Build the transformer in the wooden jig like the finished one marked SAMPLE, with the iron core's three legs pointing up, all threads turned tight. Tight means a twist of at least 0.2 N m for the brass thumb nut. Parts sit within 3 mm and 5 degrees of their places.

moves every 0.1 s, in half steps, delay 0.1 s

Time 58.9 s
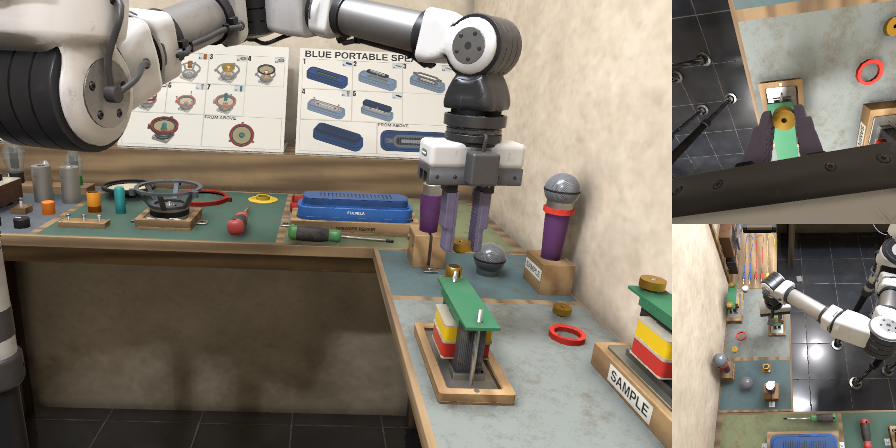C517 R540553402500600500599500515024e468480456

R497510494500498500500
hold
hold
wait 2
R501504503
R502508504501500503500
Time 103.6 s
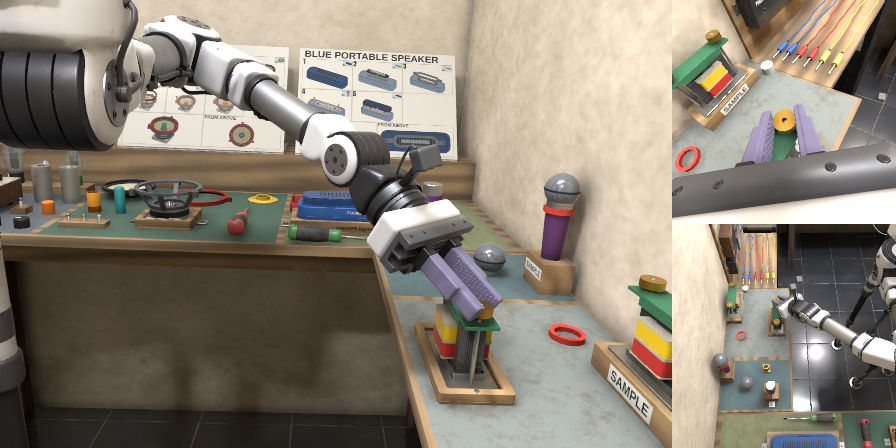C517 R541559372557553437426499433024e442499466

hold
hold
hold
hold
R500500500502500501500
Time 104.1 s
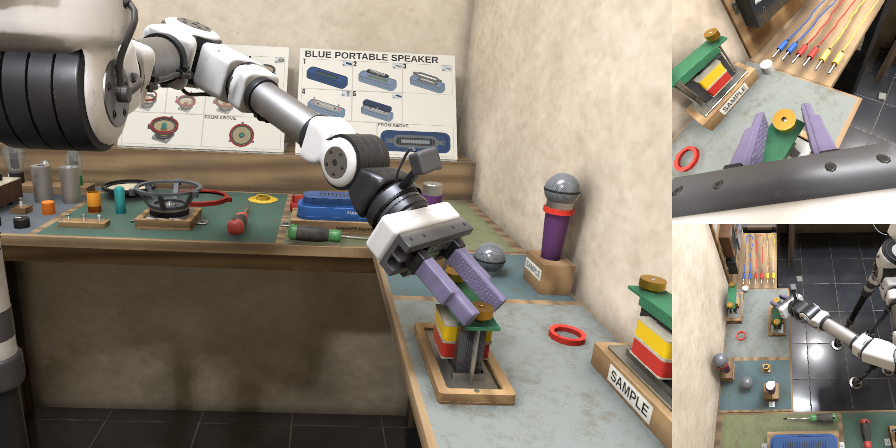C517 R541559372557553437426499433040e442499466

R500500500508494507500
R498500499513488514500
R500500500518482520500
R500502500521478524500
R502502501523476525500
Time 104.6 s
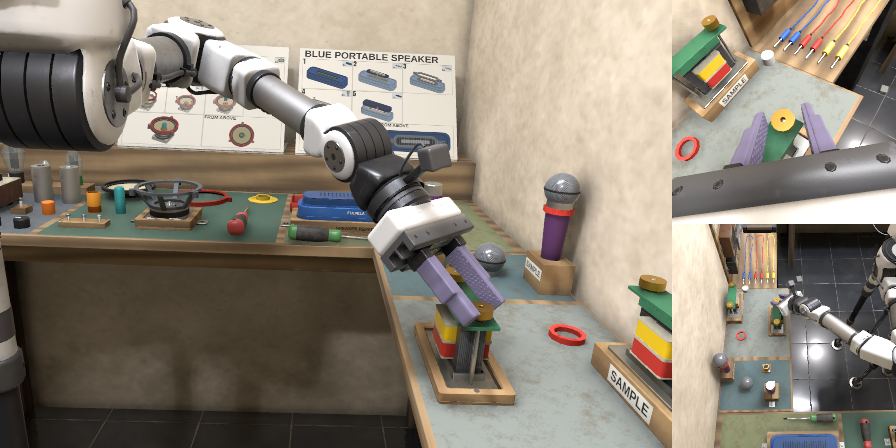C517 R541559372556562445431499428040e445499466

R499500502520476525500e558460483
R499500502520478525500
R499502502519478527500
R500502500519476532500
R500500500518474533500
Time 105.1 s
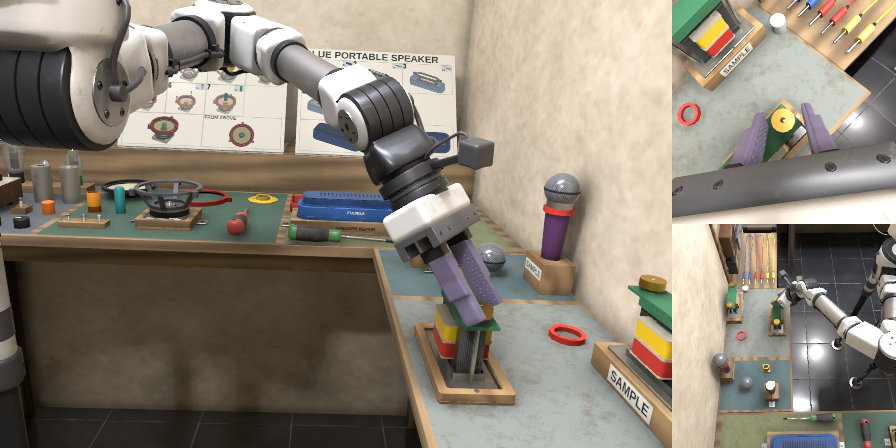C517 R541559372549581469447500415040e459490462

R500500500518474533500e571460462
R500502500515474534500e565490471
R500502500514472536500
R499502502511468537500
R499502502508456535500
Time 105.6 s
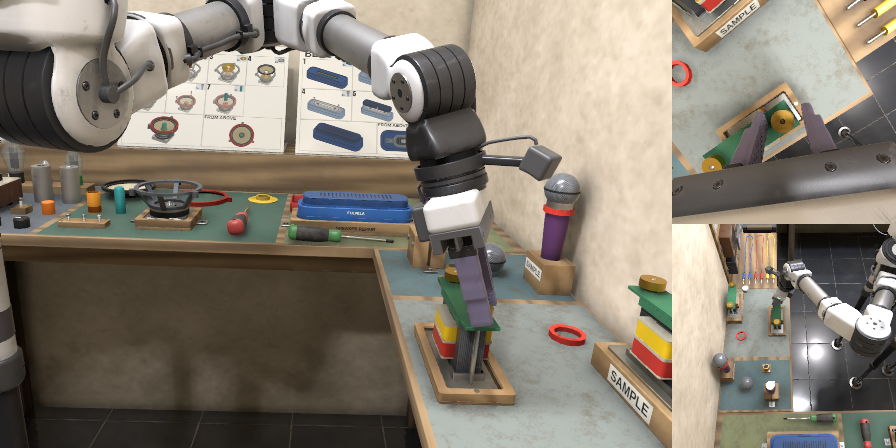C517 R541560372527596490468499405040e477482453

R499502502504440533500e547490467
R499502502500422528500e542524480
R500502500497408521500e528528491
R497502501497398512500
R499500502499394506500
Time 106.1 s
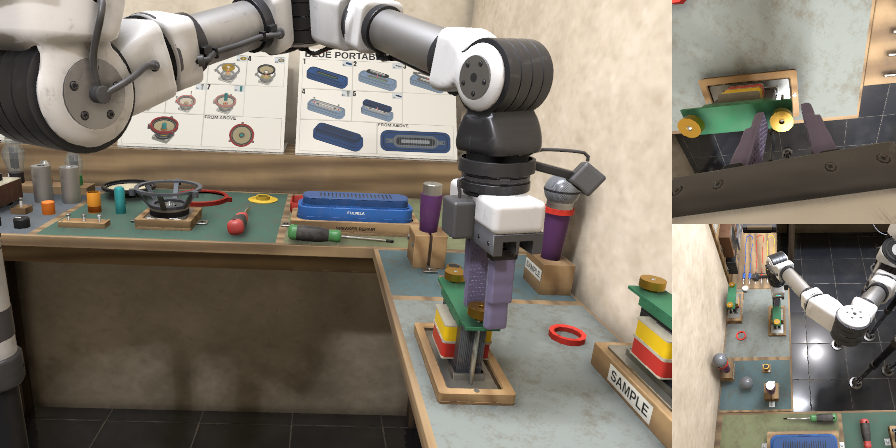C517 R541560373503600500524499403040e488483446

R500500500499392502500
R500502500497390501500e501512503
R499502502499390502500e499520509
R499502502499392502500
R499500502500406500500
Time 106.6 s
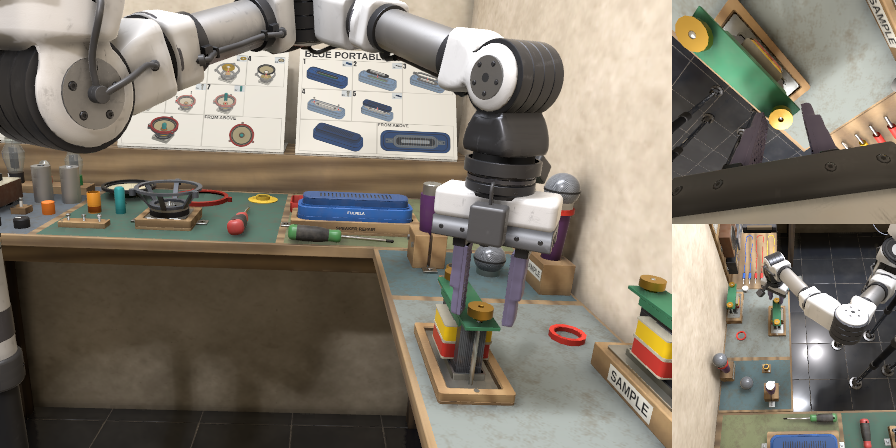C517 R540560373500600500593500462040e488483446

R498500499500424500500
R499500502500456500500
R500500500
R500500500500498500500
hold
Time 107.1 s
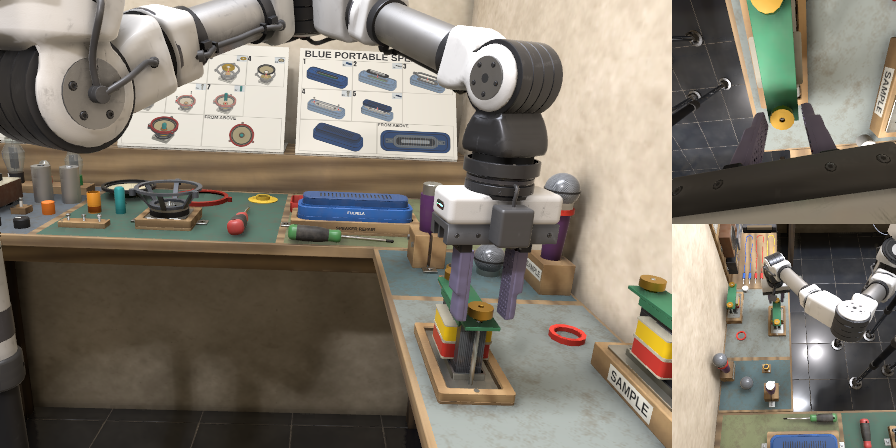C517 R540560373500600500599500515040e488479445

hold
R500500500500492500500
R499500502500482500500
R497500501500476500500
R497500501500478500500
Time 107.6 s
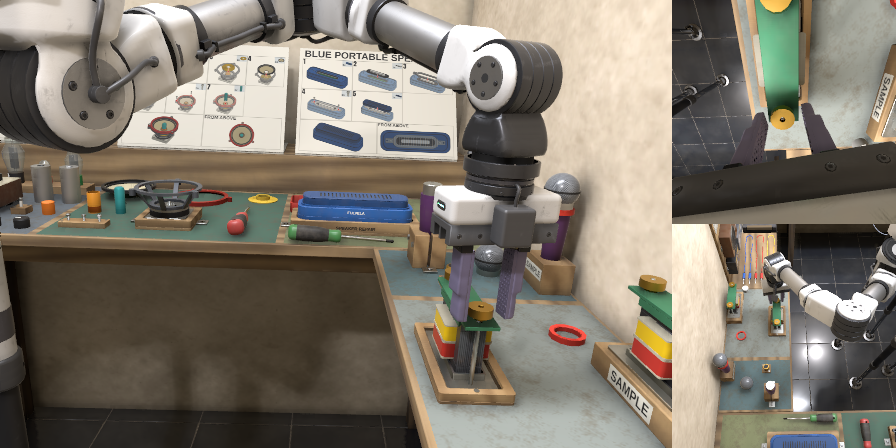C517 R540560373500600500597500523040e488479445

R500500500500486500500
hold
R500500500
R500500500500500500460
hold
hold
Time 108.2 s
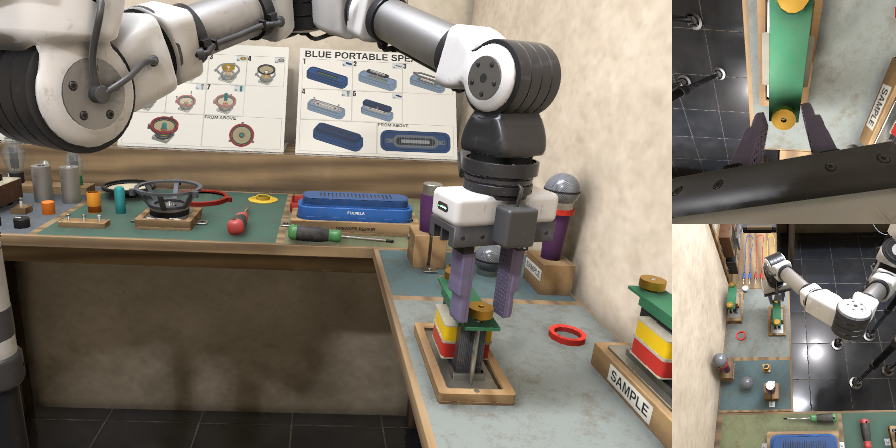C517 R540560373500600500595500531040e487478444

hold
R500500500
hold
R500500500500508500500
R500500500500546500500
R500500500500590500500
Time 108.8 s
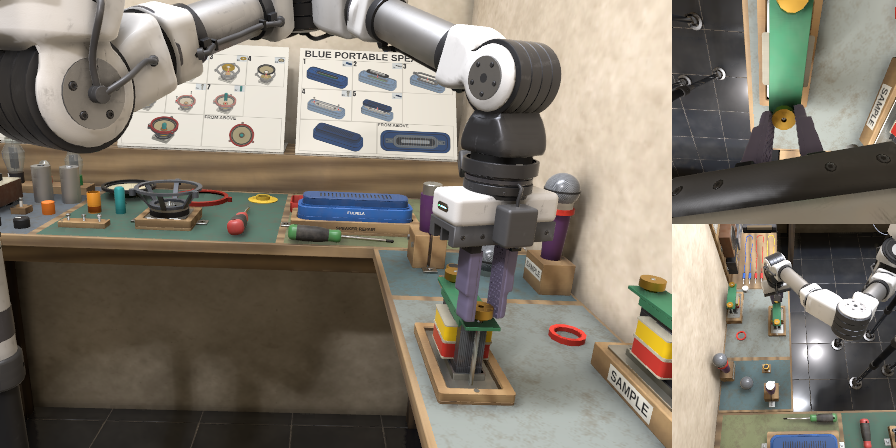C517 R540560373500600500595500530025e487478444

R500500500501614498500
R500500500501620498500e503534511
R500500500501620498500
R500500500500620500500
R500500500500620500500
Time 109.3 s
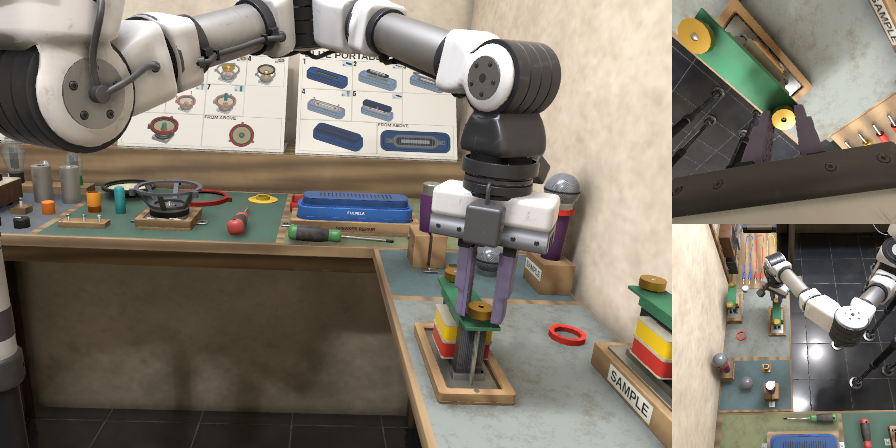C517 R540560373500600500582500443025e488485447

R500500500500622500500
R500500500500622500500
R501500498500620500500
R501500498500620500500
R501500498500620500500
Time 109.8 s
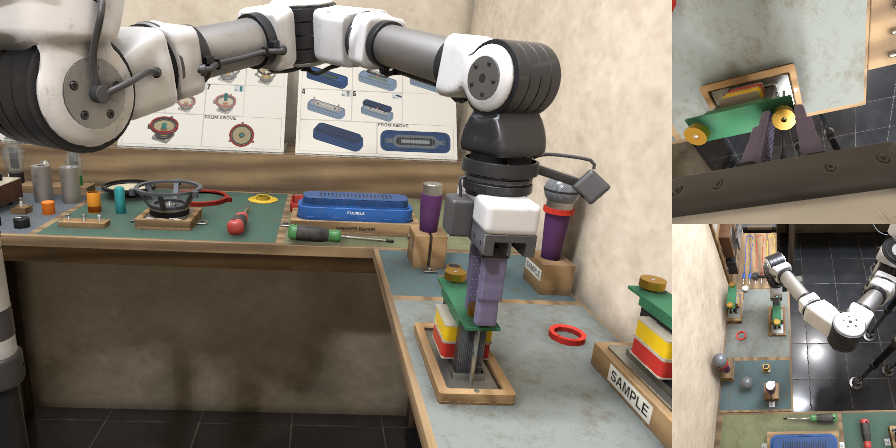C517 R540560373500600500492500400025e488490448

R501500498501622498500
R501500498501622498500e502526504
R501500498500620500500
R501500498500620500500
R501500498498620499500
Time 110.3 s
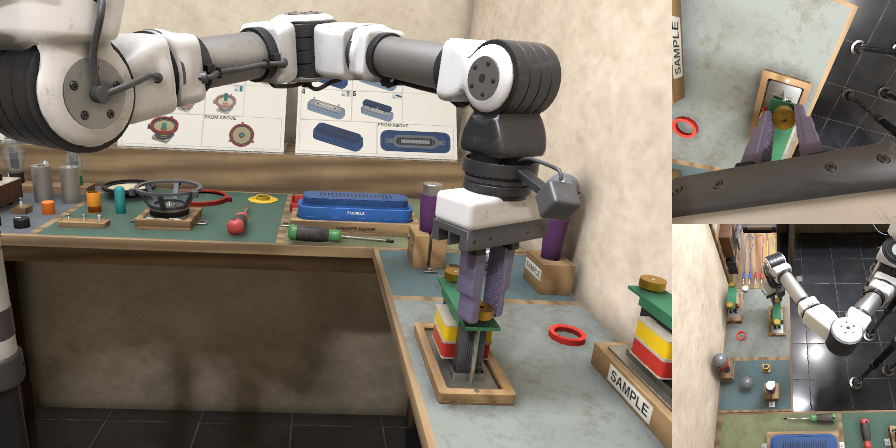C517 R540560373500600501410500457025e489496449

R501500498498622499500
R499500497500622500500
R499500497501620498500
R499500497500620500500
R499500497500620500500
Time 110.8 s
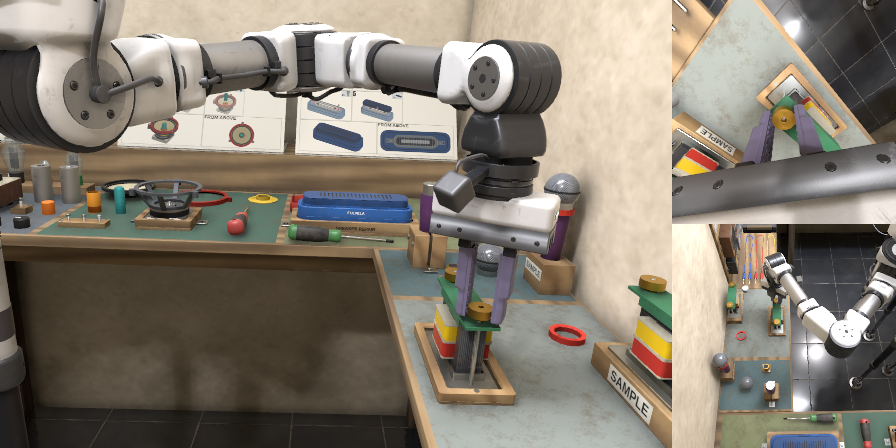C517 R540560373500600500418500557025e489499449

R499500497500622500500
R499500497500622500500e502518501
R498500499500622500500
R498500499500620500500
R498500499500620500500
